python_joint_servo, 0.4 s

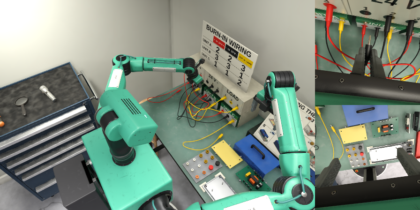R joints 97 21 -69 78 -89 115 -121, 644 -94 1216, 0 0 -100, 0 -100 0, 110. L joints 88 60 -92 94 74 -67 38, 691 398 994, 41 0 -91, 0 -100 0, 11. Torso joints 660. Base. Camera 1 -417 2004, 29 60 -75, 86 -50 -7
right.servo_j([1.690, 0.359, -1.197, 1.360, -1.547, 1.999, -2.116])
right.gripper.move(0.110)
left.servo_j([1.538, 1.054, -1.609, 1.649, 1.297, -1.162, 0.658])
left.gripper.move(0.011)
torso.move(0.660)
base.move(0.000, 0.000, 0.000)

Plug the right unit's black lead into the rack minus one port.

right.servo_j([1.690, 0.360, -1.197, 1.362, -1.546, 2.000, -2.114])
left.servo_j([1.507, 1.017, -1.616, 1.537, 1.307, -1.109, 0.591])
left.gripper.move(0.007)
